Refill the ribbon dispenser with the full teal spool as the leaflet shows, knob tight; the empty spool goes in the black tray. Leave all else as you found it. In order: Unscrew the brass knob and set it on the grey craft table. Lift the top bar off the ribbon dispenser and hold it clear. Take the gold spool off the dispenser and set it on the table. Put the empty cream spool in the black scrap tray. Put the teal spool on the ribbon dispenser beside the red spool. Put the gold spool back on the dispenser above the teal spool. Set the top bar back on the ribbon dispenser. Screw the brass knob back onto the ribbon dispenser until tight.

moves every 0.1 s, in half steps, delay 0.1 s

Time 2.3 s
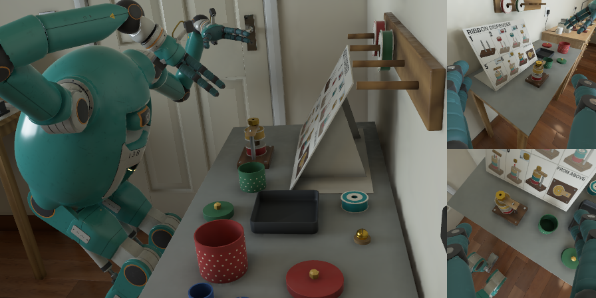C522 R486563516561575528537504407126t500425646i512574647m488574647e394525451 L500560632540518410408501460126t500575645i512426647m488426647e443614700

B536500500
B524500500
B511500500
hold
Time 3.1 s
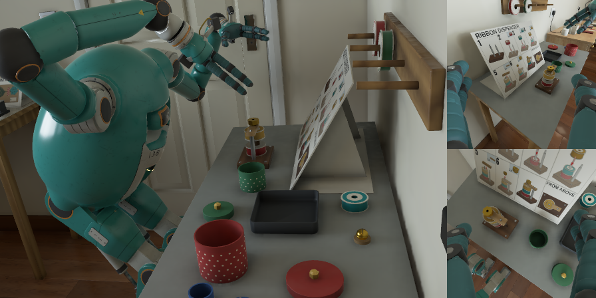C522 R496563513561574528537504407126t500425646i512574647m488574647e404525448 L510560629540518410408501460126t500575645i512426647m488426647e454614697

hold
R497500491 L511502488503500499500t500499500i500501500m500501500
R494500477 L528504473506500499500t500497500i500503500m500503500
R489500459 L547506452509502497500t500493503i500506502m500506502
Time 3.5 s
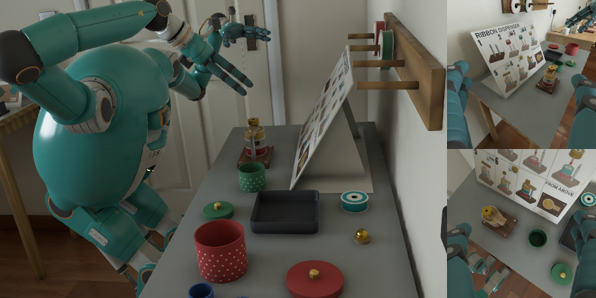C522 R495563511561574528537504407126t500425646i512574647m488574647e404528446 L513561626540520410408502460126t500574646i512427647m488427647e456612698

R486502447 L564508435514502497500t500497500i500503500m500503500
R486502454 L573510426517502497500t500495501i500504501m500504501
R490502469 L575510423517502497500t500485503i500511503m500511503
R496500488 L572508421517502497500t500498499i500503499m500503499
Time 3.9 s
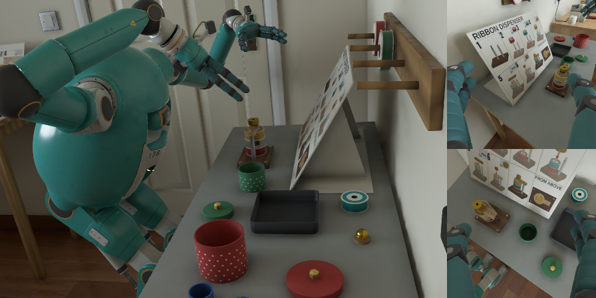C522 R493563501561574528537504407126t500425646i512574647m488574647e403541439 L528563611538529412407509463115t500566648i512434648m488434648e469599700

R499500497 L568506418518502495500t500501498
L557506425518502495500t500504497i500498498m500498498
L546504432518502495500t500499499i500502499m500502499
L537504438518504495500t500496500i500504500m500504500
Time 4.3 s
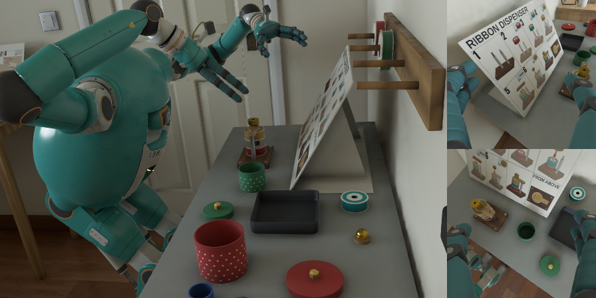C522 R493563501561574528537504407126t500425646i512574647m488574647e403542438 L540565594536540416407516467112t500565646i512436647m488436647e482577698

L528502449517502497500t500495500i500504500m500504500
L521500459514502497500i500504500m500504500e538454473
L516502463513502499500e552498463
L515504454516504499500t500498500i500504500m500504500e566516450
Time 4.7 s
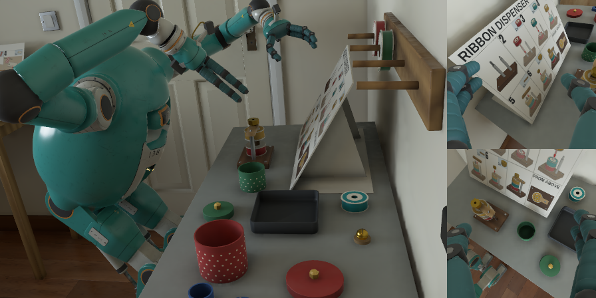C522 R493563501561574528537504407126t500425646i512574647m488574647e402541438 L545566584535549420406521472102t500560646i512441647m488441647e491565692

L506506441522508496500i500504500m500504500
L492504434528510495500t500492500i500504500m500504500
L480504438531510497500t500497500i500504500m500504500
L468508444533512498500t500491500i500504500m500504500
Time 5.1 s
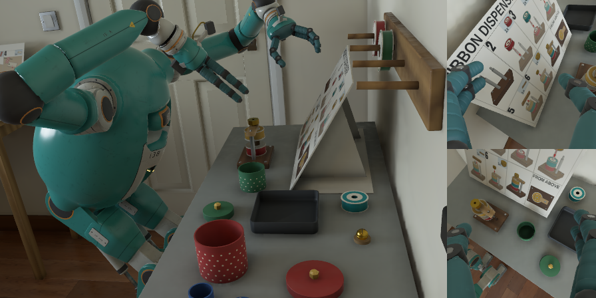C522 R493563501561574528537504407126t500425646i512574647m488574647e403542439 L544568571531563429405528484092t500555646i512445647m488445647e507566676

R500500500 L459510447533514498500i500504500m500504500
L451514452533516498500t500492500i500510500m500510500
L446516458533516498500t500494500i500505500m500505500
L444518464532518500500t500494500i500505500m500505500
